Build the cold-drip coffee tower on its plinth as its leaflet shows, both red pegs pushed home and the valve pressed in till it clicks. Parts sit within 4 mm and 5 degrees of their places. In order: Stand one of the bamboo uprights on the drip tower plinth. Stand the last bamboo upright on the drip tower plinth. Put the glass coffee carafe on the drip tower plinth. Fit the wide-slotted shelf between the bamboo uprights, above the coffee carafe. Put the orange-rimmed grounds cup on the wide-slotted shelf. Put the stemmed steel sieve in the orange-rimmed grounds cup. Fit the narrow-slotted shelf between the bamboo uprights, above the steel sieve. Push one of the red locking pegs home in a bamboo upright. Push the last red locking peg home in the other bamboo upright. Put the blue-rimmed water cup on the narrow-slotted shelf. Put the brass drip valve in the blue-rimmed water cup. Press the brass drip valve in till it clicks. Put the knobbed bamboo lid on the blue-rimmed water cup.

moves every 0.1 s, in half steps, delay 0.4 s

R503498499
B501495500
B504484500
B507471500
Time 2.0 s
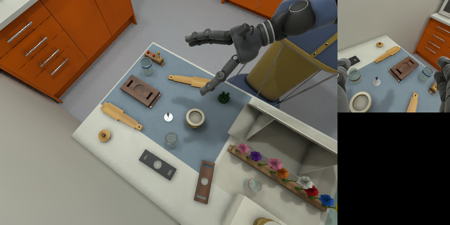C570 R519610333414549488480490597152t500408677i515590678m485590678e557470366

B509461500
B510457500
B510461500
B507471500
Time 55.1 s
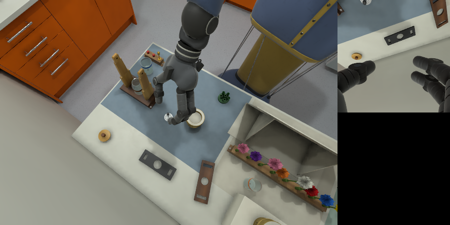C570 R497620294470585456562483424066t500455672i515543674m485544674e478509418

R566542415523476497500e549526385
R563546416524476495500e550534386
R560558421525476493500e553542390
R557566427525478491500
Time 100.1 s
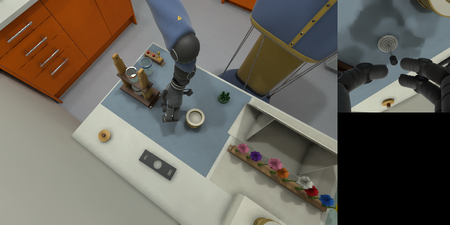C570 R488681315468588466527474407018t500479659i515519660m485519660e464545419

Ri500495500
Rt500505500i500495500m500495500
Rt500504500i500495500m500495500
Rt500503500i500495500m500496500
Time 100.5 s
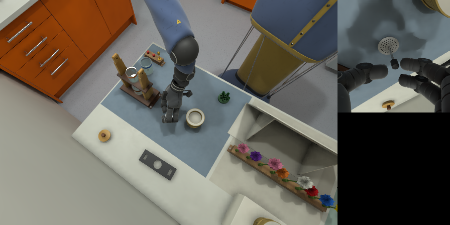C570 R488682314468588466527474407017t500480659i515519660m485519660e464546419

Rt500503500i500495500m500495500
Rt500499500i500500499m500495500
Ri500501500
Rt500500499i500499499m500501500
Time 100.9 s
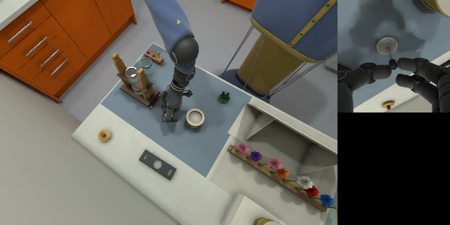C570 R488682314468588466527474407005t500486659i515513660m485513660e464546419

Rt500503498i500496499m500500499
Rt500504498i500495498
R503490499m500499499
R503482499t500503499i500497499
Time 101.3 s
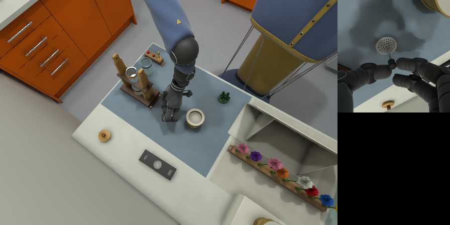C570 R488682314468588466527474407003t500485659i515513660m485509660e464546419

R503474499
R503470502m500499500
R503470502t500501500i500499500m500498500
R502474501t500501500
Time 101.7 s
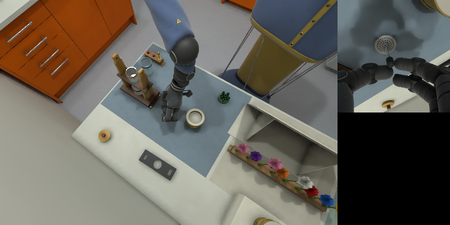C570 R488681314468588466527474407000t500489657i515509659m485509659e464545420

R501484498i500499500
R503492499t500501500i500499500m500499500
Rt500501500i500499500m500499500
Rt500501500i500499500
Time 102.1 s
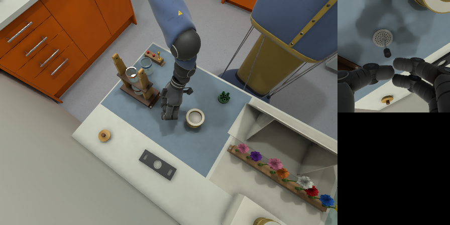C570 R488676315468588466528474407000t500490657i515508659m485508659e465542421

Rt500501500i500499500
R503496499t500498500i500502500m500503500
R503494499t500492501i500508501m500508501
R503492499t500489501i500512501m500512501
R503492499t500490501i500511501m500510501
R503492499
Rt500498501
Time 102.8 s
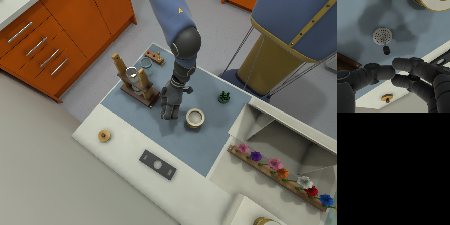C570 R488675314468588466527474407000t500490657i515507659m485508659e465541421

R502496501
hold
hold
hold
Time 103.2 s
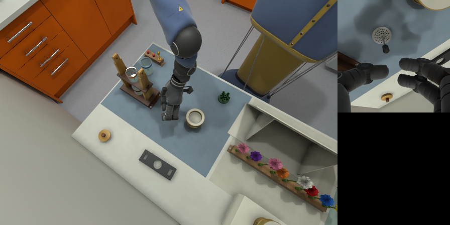C570 R488674314468588466527474407017t500479658i515519660m485519660e465541422

R513494514e500492509
R521494528
R514516520
R503544504
R495550493
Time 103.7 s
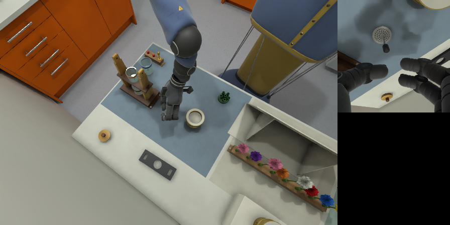C570 R488674315468588466527474407018t500479659i515519660m485519660e465540422

R495536493
R499514497
hold
hold
